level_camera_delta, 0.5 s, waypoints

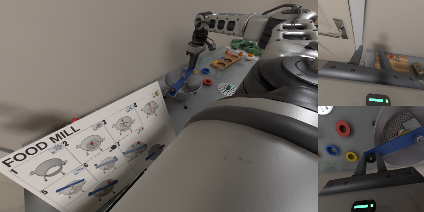R 191 373 587, 0 100 0, -70 0 -71, 27. L -520 189 39, -45 58 68, 83 -1 56, 46. Base. Head -46 52. Camera 517, 0 79 62, 100 0 0

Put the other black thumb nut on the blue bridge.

R500501500500500500511 L500500500 E500500
